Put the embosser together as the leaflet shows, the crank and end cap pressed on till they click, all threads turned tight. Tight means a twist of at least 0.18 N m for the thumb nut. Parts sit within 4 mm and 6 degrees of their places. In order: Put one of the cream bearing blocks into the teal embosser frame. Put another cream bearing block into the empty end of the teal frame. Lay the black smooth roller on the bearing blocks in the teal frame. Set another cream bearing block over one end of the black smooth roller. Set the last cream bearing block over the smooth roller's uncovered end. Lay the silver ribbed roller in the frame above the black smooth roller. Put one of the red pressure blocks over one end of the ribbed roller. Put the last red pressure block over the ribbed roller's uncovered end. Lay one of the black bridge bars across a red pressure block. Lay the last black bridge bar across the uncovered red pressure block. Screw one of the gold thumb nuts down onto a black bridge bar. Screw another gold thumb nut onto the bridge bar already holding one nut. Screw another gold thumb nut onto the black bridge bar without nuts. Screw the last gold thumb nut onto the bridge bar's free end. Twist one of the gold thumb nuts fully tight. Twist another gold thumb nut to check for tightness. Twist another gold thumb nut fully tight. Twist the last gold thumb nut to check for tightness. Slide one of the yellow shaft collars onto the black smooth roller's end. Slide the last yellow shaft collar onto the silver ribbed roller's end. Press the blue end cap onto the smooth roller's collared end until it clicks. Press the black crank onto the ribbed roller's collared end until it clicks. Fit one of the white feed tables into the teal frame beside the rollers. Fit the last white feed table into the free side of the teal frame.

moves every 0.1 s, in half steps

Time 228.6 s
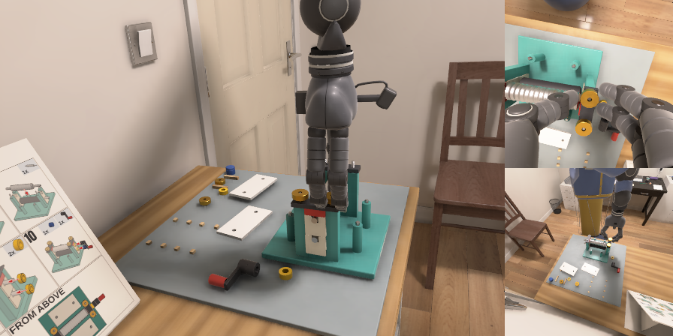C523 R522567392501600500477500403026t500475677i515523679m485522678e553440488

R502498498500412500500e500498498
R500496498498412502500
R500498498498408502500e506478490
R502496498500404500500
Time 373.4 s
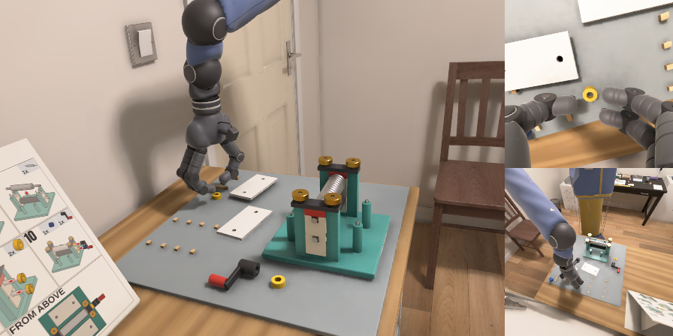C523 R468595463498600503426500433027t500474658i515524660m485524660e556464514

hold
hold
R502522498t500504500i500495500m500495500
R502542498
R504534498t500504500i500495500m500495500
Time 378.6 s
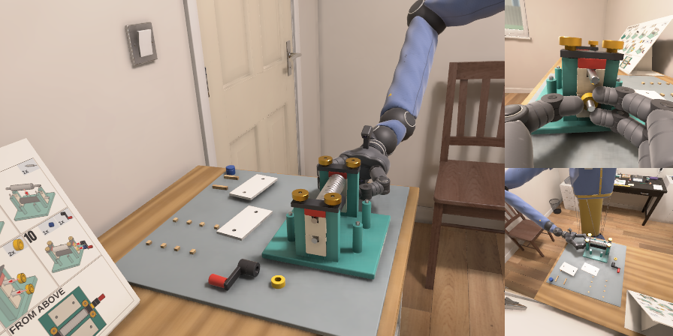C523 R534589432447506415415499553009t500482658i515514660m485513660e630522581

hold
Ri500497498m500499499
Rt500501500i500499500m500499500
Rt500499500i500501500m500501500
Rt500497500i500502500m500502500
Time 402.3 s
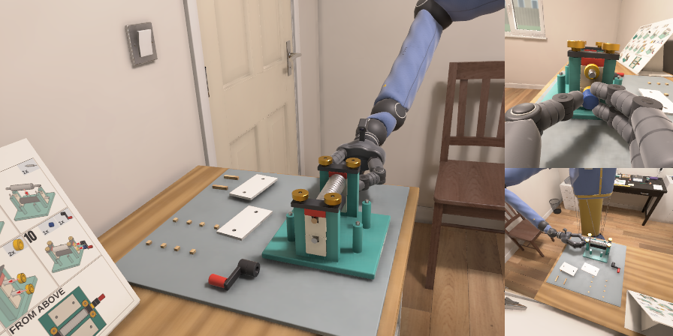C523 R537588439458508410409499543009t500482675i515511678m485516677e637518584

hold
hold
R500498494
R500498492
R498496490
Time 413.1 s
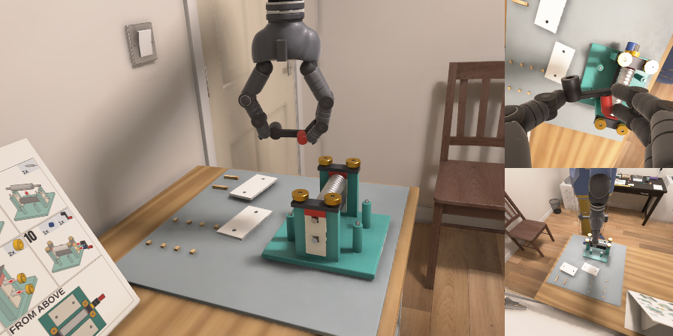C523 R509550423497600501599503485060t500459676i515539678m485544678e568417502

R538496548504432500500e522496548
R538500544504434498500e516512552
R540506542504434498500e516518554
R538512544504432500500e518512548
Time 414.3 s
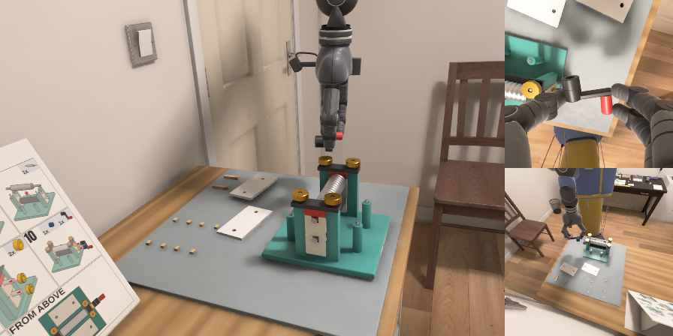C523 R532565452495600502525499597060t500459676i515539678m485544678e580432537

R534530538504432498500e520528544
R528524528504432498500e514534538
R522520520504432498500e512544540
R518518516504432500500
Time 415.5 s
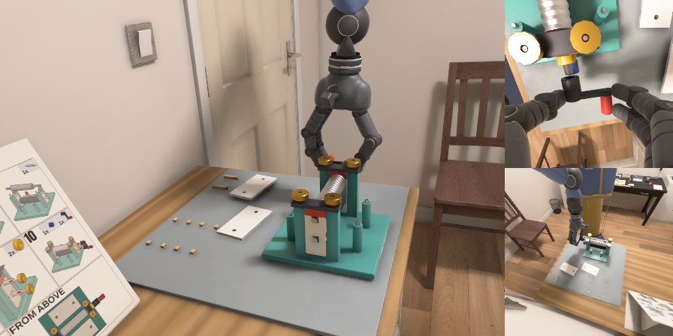C523 R535577447494600503421494561060t500459676i515539678m485544678e574440533

hold
hold
R496496490502496500500
R492496480504492498500
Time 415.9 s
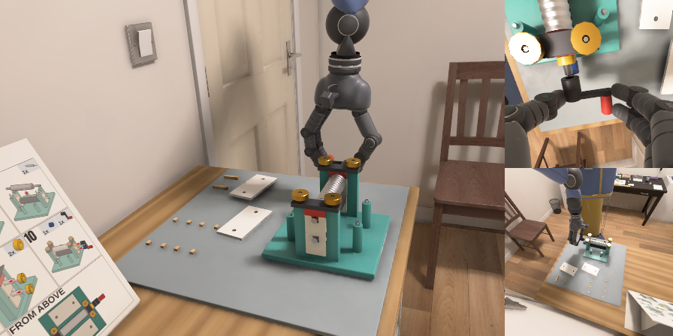C523 R535577446494600504420493560060t500459676i515539678m485544678e573440533

R492496478504494498500
R494496482
R498496490
hold
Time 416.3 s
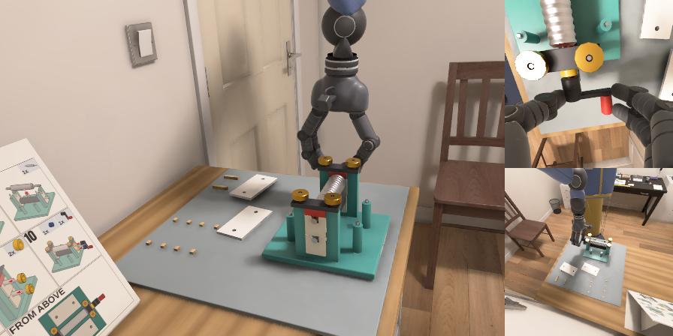C523 R533577444495600505419493558060t500459676i515539678m485544678e571439528

hold
R500498494
R498498490
R498496488
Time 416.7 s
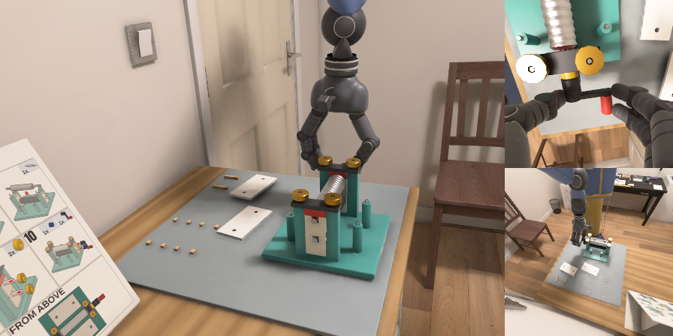C523 R533577443495600505419493558060t500459676i515539678m485544678e570439528

R498496488
hold
hold
R500496492t500516497i500486498m500487498
R500496494500500500500t500501500i500499500m500499500
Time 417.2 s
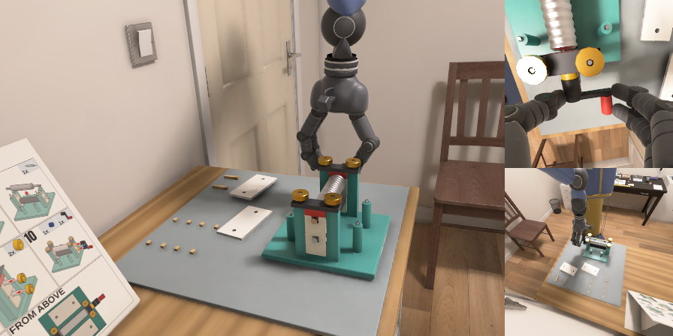C523 R533577443495600505419493558060t500459676i515539678m485544678e570439527

Rt500499500i500501500m500501500
Rt500497500i500502500m500502500
Rt500497500i500503500m500503500
Rt500494500i500507500m500506500
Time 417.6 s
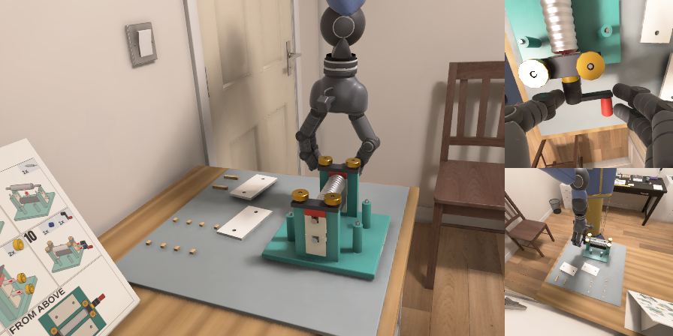C523 R532577442495600505419493558066t500456676i515542678m485546678e569439526

R504498500m500504500
Rm500501500
R502498498500498500500m500498500
hold
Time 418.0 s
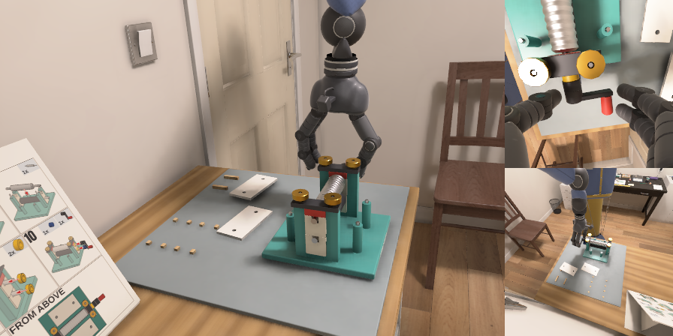C523 R533577442495600505418493557076t500451676i515548678m485550678e570439527

R510494494
R524490490
R526498488
R520520490
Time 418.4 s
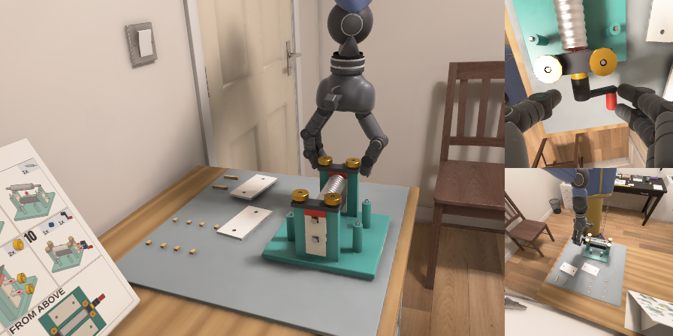C523 R536576441495600505418493557075t500450676i515548678m485549678e570439527

R514536492
R514542492e486526494
R518536492
R526530488
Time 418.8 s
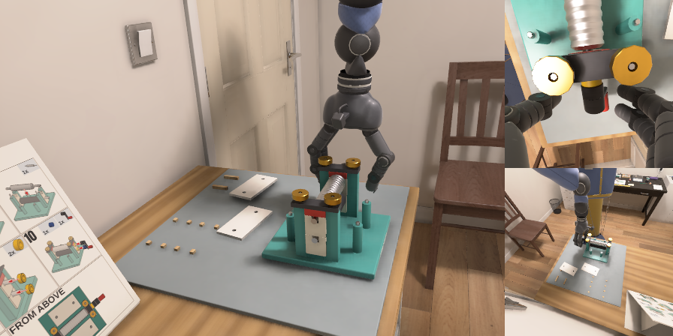C523 R539585439496600505418493557075t500450676i515548678m485549678e567444524

R526524486
R522516488
R514508492
hold
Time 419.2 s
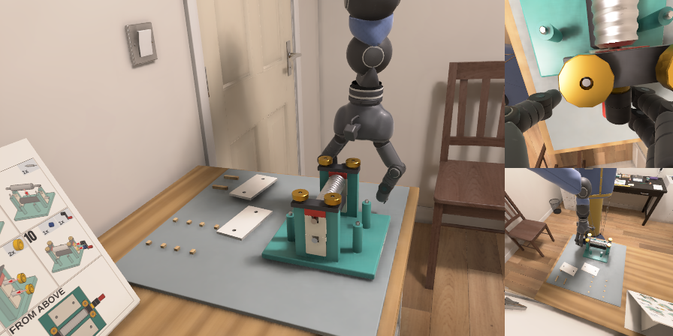C523 R543589437495600505418493557075t500450676i515548678m485549678e565447523

hold
hold
R496462502t500491500i500508500m500508500
R490424504t500488500i500511500m500511500
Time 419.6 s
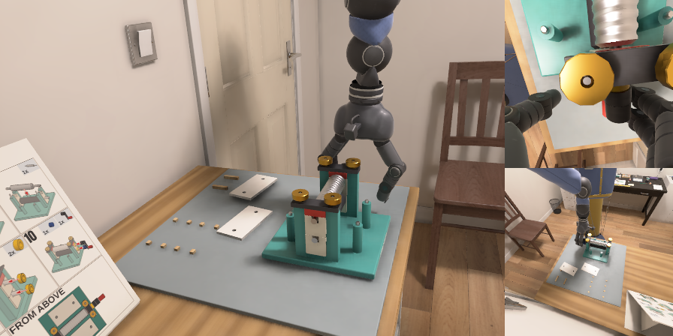C523 R543587438495600505418493557079t500449676i515550678m485550678e566445524

R494398502i500510500e534436518
R500392498500502500500e536432514
R498388496500510500500e538436514
R490398498500520500500e534448512
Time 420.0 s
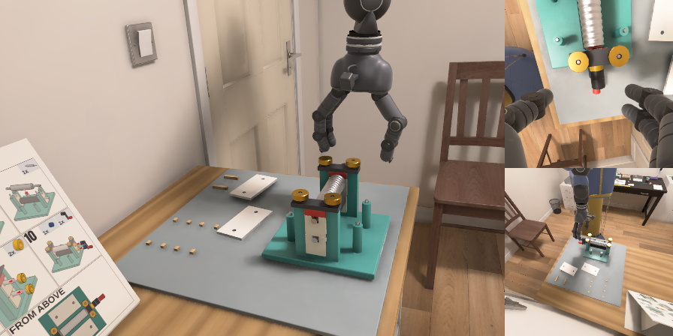C523 R541564438495600504420493560098t500439676i515559678m485559678e574431527

R466432496498536500500e516474504
R442472492496550500500e494502492
R432508492496560498500
R430528492496564500500
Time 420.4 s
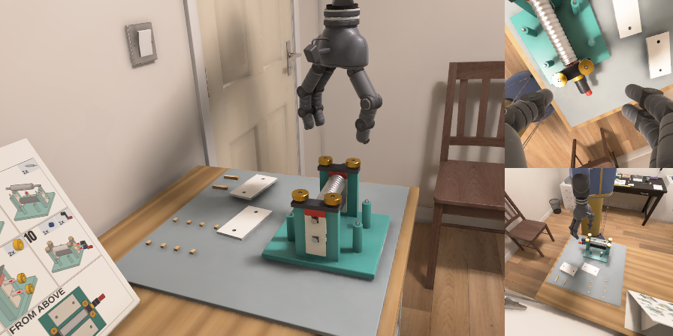C523 R531556437497600503445495584098t500439676i515559678m485559678e574429526

R424544490498562500500
R414552490498560502500
R410556490498558502500e460556468
R410558490498558502500e462556466
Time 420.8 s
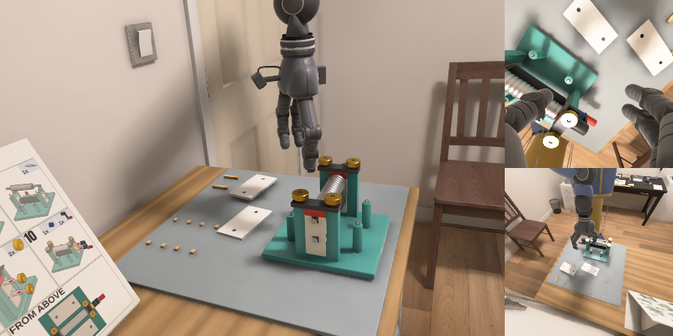C523 R512567436499600502489498599098t500439676i515559678m485559678e565440520

R410558490498558502500
R412558490498556502500
R414554490498556502500
R420552492498556502500
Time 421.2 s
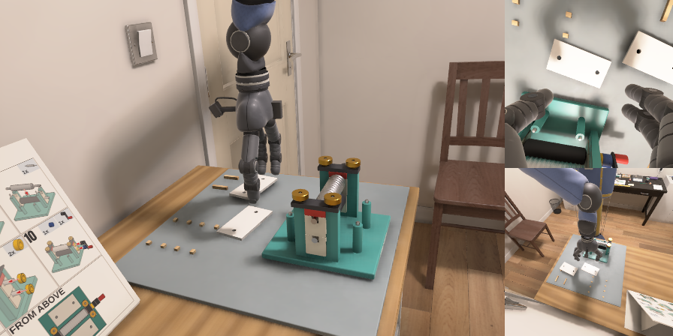C523 R492580434501600501532499595098t500439676i515559678m485559678e557453511

R440552494498546502500
R464546496500532502500
R486526496500516504500
R498506498
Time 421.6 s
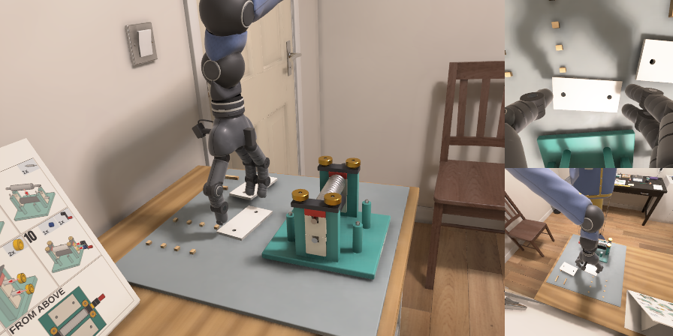C523 R483590434501600500555500584098t500439676i515559678m485559678e553463507

hold
hold
R502522498
R502540498
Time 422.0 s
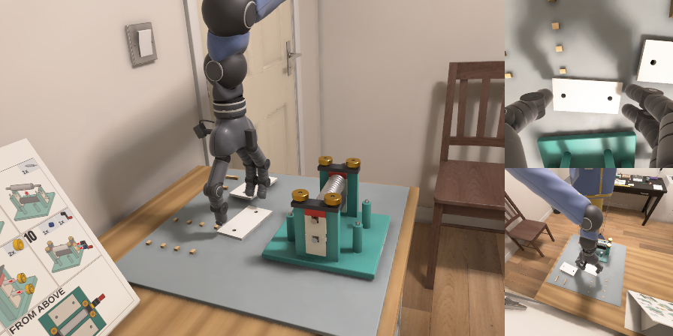C523 R483591434500600500555500584098t500439676i515559678m485559678e553464507

R502532498
R500508498500500500500e496504492
Re498498494
Rt500500501
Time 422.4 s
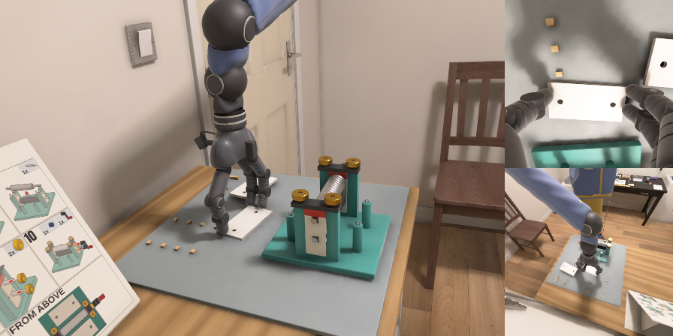C523 R483596434500600500555500584098t500439676i515560678m485560678e552465506

R502498500
hold
Rt500505500i500495500m500494500
hold
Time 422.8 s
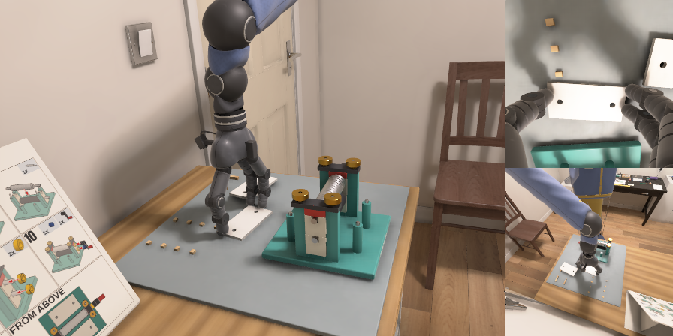C523 R483596434500600499554500584095t500440677i515558678m485557678e552465506

hold
Rt500503500i500495500m500494500
Ri500495500
Rt500497500i500495500m500494500
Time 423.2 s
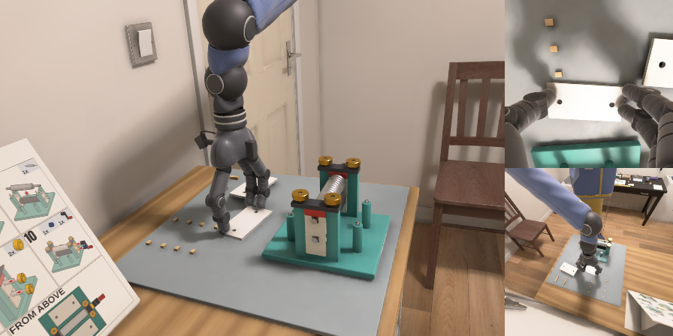C523 R483595434500600500555500584088t500443677i515555678m485553678e552465506

Ri500495500m500495500
Ri500495500m500499500
Ri500495500
Ri500495500
Rt500502500i500498500m500498500
Rt500507500i500495500m500495500
Rt500512500i500491500m500491500
Rt500512500i500490500m500490500
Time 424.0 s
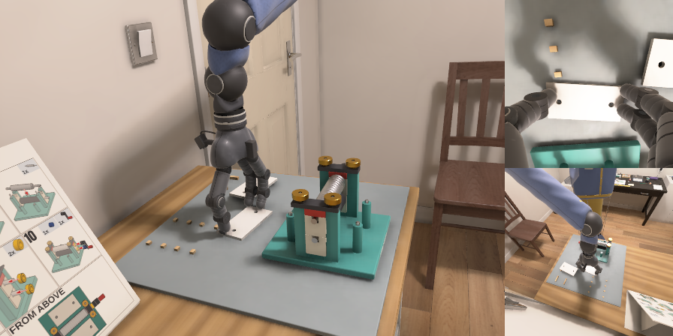C523 R483595434500600500555500584086t500444677i515552678m485552678e552465506

hold
Rt500511499
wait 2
R502468496
R506436494498498500500
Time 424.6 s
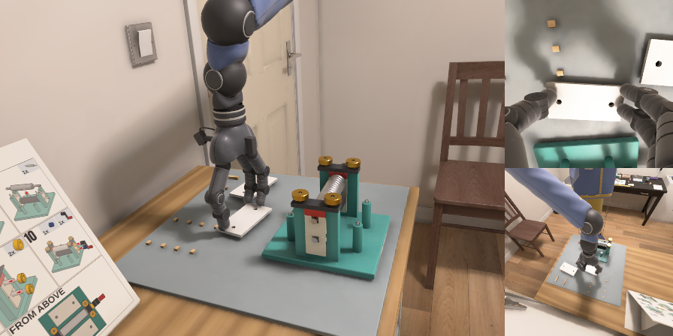C523 R483591434500600500554500584085t500444677i515552678m485552678e552464506

R520418488500494500500
R538420480500492500500
R556434468500490500500
R570452460500490500500
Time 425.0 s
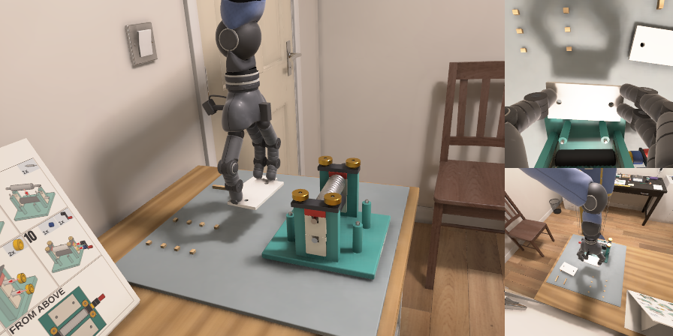C523 R492577429500600500549500587085t500444677i515552678m485552678e556454509

R578468456502490500500
R578478456502492500500e502482494
R564496464500492498500
R546510474500494498500
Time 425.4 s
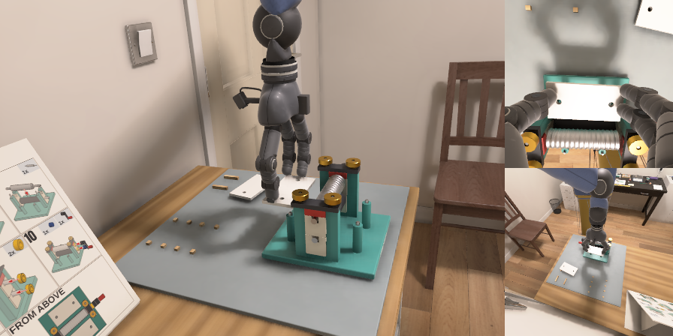C523 R506574421499600501543500590085t500444677i515552678m485552678e557450509

R524512486500496498500
hold
R502498498
hold
R504498498
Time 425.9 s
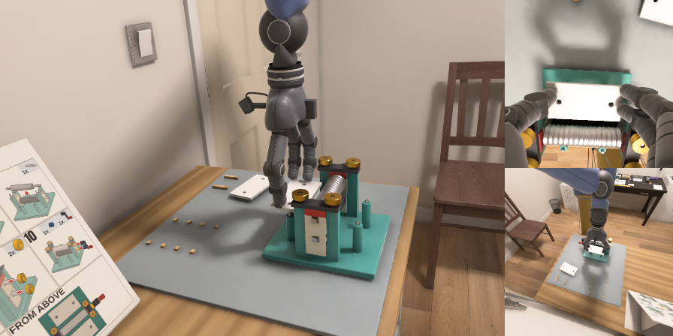C523 R508575420500600501542500591085t500444677i515552678m485552678e556451509

R504506498
R504514496500498498500
R502516496
R502512498
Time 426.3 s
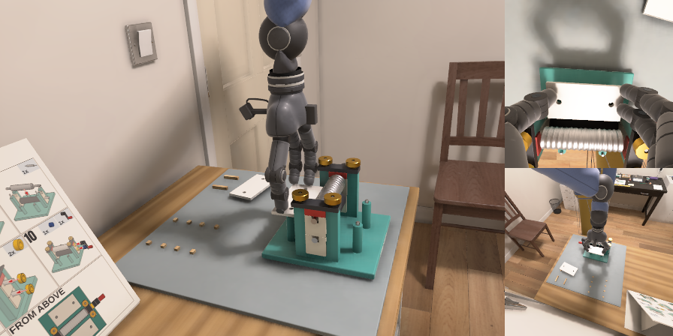C523 R509578419501600500542499591085t500444677i515552678m485552678e556453508

hold
R504500498
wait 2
R502498498
R502500498
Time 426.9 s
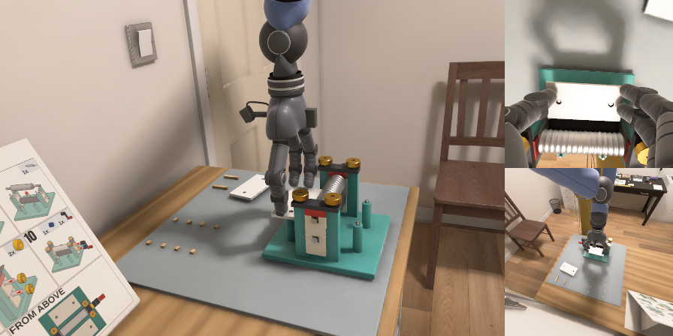C523 R509579420500600500542499591085t500444677i515552678m485552678e556453508

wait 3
R502498498t500510499i500492499m500492499
Rt500504500i500498500m500498500
Rt500497500i500505500m500505500
Rt500495500i500508500m500508500
Rt500494500i500509500m500509500
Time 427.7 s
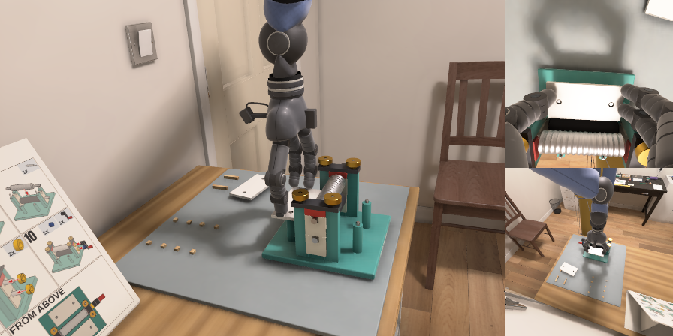C523 R509579419501600501542499591091t500442677i515555678m485555678e555454508

hold
Rt500497500i500502500m500502500
hold
R502494500i500499500m500499500
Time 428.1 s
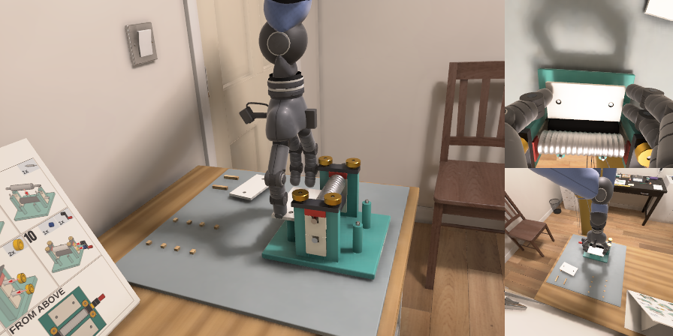C523 R509580420501600500542499591100t500438677i515560678m485560678e555454508

R496480518500502500500
R486468542500506502500t500501500
R478484570500508502500
R472512590500510500500e522510552
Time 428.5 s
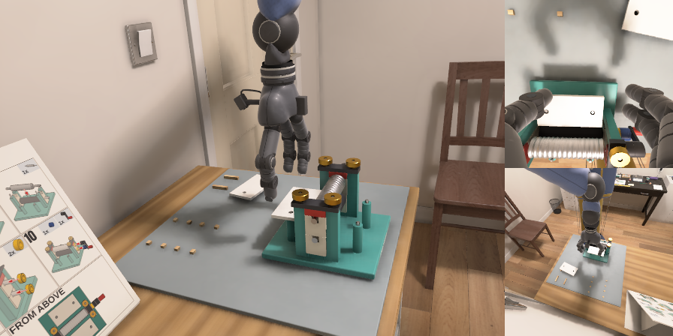C523 R505576431500600500546500589099t500438677i515560678m485560678e559452515

R468530600500510500500t500501500
R466528598500510500500
R468528598500510500500
R470526596502508502500
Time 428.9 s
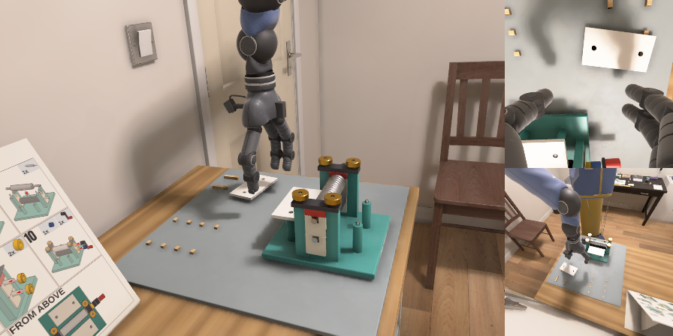C523 R497584453501600500552500585099t500439676i515560678m485560678e564456527

R472524592502508502500e518518536
R474522584500508500500e516516530
R484512550
R496504516502502502500
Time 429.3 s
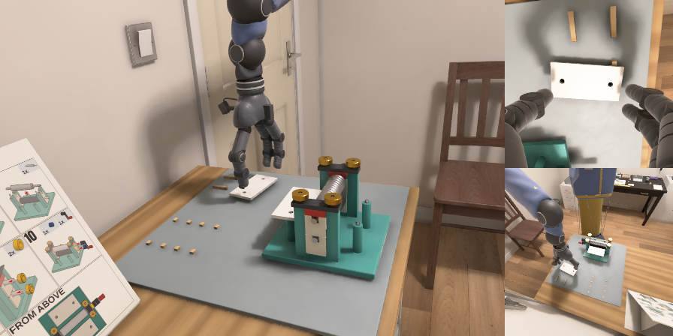C523 R493588468501600499555500583099t500439676i515560678m485560678e568459534

hold
hold
hold
hold
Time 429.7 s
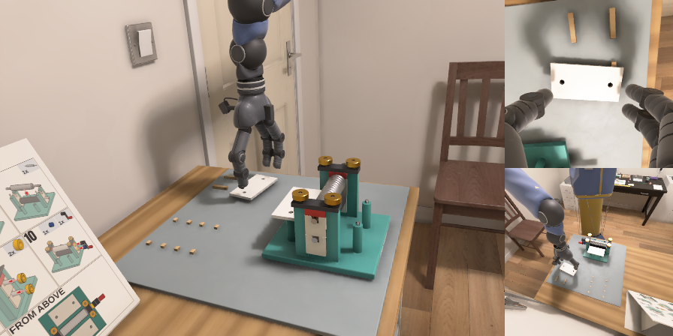C523 R493588468500600500556500583099t500439676i515560678m485560678e568459534

R502520498498500500500
R500538496
R500530496
hold
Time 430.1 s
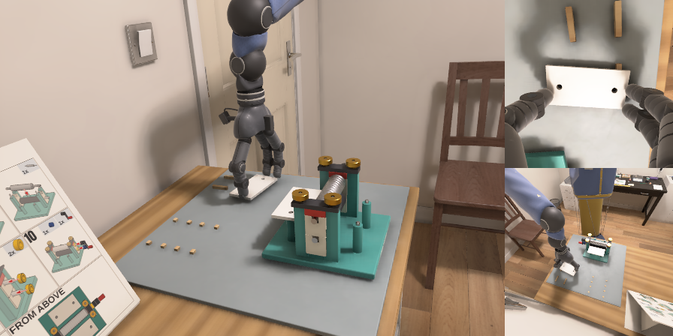C523 R492594468500600499556500583098t500439676i515560678m485560678e567463534

R504496498
hold
hold
R502500498t500504500i500496500m500496500
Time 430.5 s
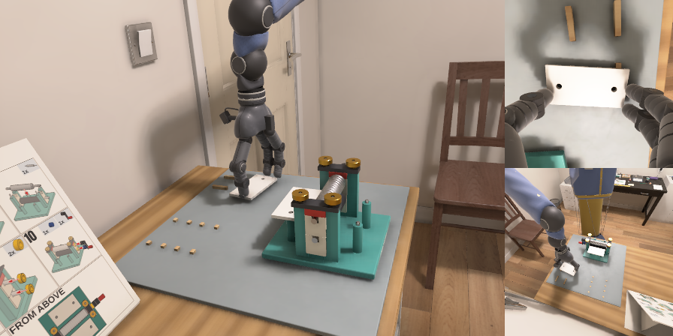C523 R493594468500600499556501583098t500439676i515560678m485560678e568463534

Rt500505500m500495500
Ri500501500m500501500
Ri500501500m500501500
Rt500502500
Rt500502500
Rt500503500
hold
Rt500504500
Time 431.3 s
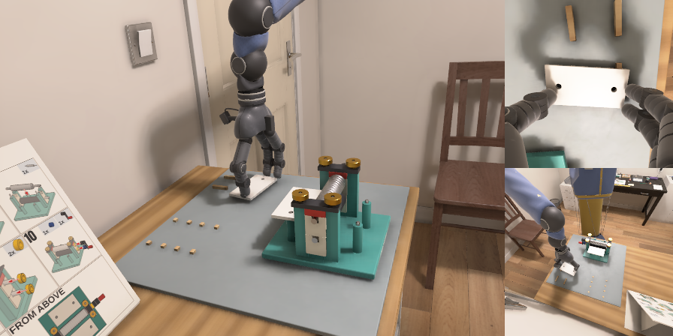C523 R493594467500600499556501583093t500444676i515559678m485559678e568463534

Rt500505500
Rt500501500i500499500m500499500
Rt500504500i500495500m500495500
Rt500505500
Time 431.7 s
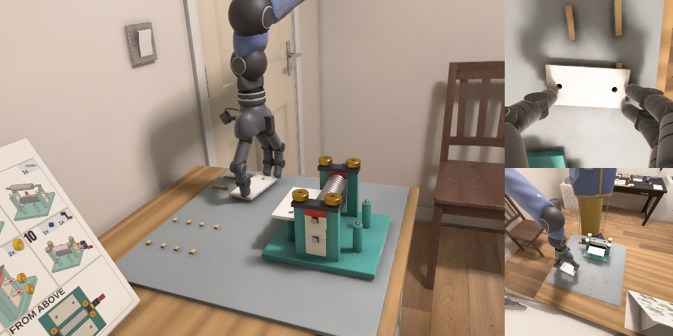C523 R493594468500600499556501583091t500445676i515559678m485558678e568463534

hold
Rt500506500i500496500m500496500
Rt500507500i500495500m500496500
Rt500507500
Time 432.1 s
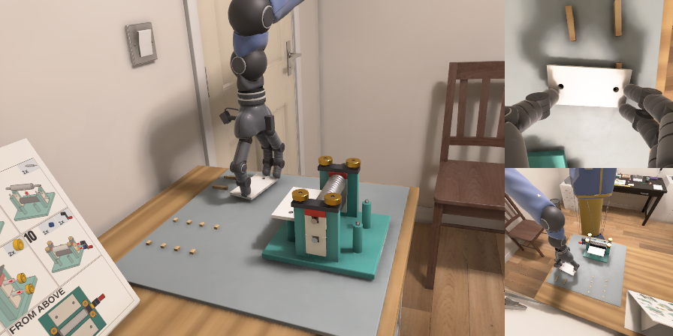C523 R493594468500600499556500583086t500447677i515556678m485555678e567463534

Ri500495500m500497500
Rt500507499i500496500m500496500
Rt500508499i500495500m500495500
R502494498t500509499m500494500
R502464498t500510499i500494500
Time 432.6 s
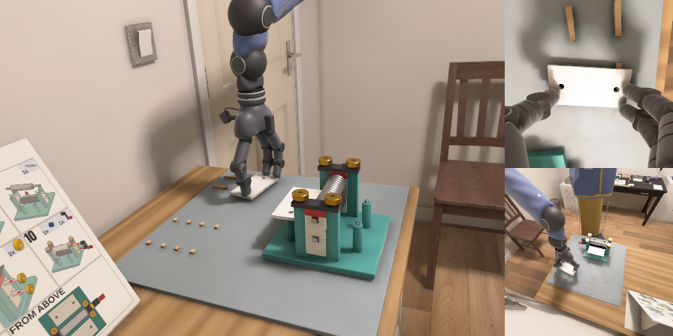C523 R493593468500600500556500583086t500448676i515556678m485556678e567462534

R504430494m500493500
R516410478500498500500
R532412458500496500500e508456496
R544426440500494500500e504458490
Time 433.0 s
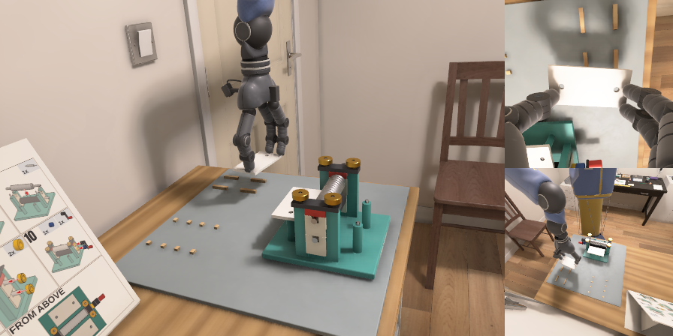C523 R496577463499600499555501584086t500448676i515556678m485556678e570454535

R554442430502494500500e498468484
R560456424502494498500e492476478
R560460422500494498500e490478474
R560460420
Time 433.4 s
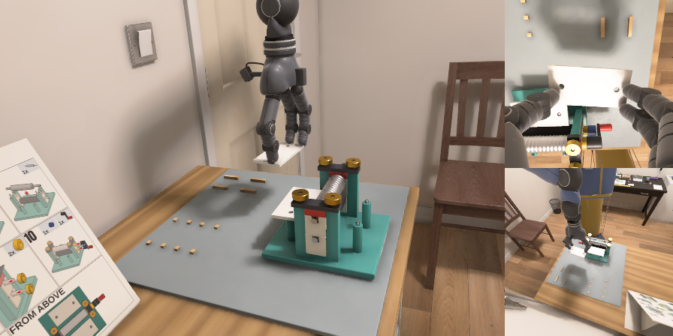C523 R509566446499600500550500586086t500448676i515556678m485556678e570446531

R562460422500496498500
R562460422500494498500
R562460420e490456454
R562460420500496498500e494438448
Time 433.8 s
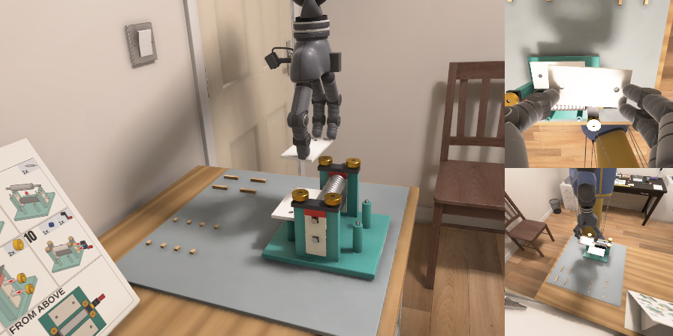C523 R521559431499600500548500588086t500448676i515556678m485556678e567439523

R562460420500494500500e494452450
R562464418500494500500e488474454
R562472422498494498500e486482454
R558498426498494498500
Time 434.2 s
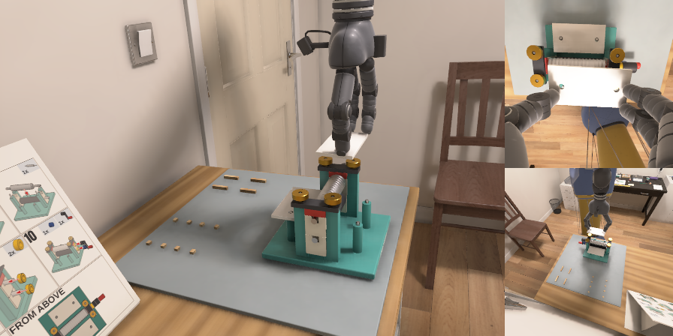C523 R535552412499600500544500590086t500448676i515556678m485556678e565430511

R550530434500494498500
R530566460
R512588484
R504590498e476562496
